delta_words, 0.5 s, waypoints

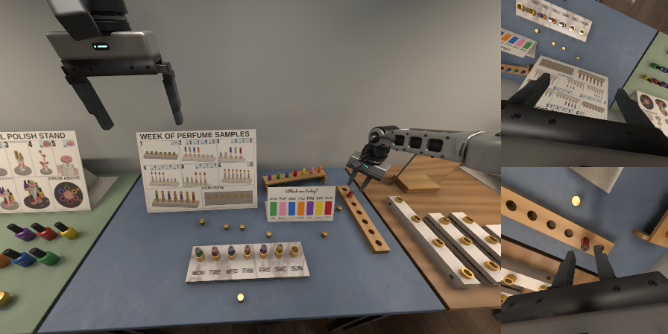R 399 460 439, 0 100 0, -68 0 74, 32. L -191 126 281, 0 100 0, -99 0 -16, 110. Base. Camera 548, 0 64 76, 100 0 0

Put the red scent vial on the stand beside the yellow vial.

R left 1 down 38 away 1 tipaway 0 L right 0 B500500500
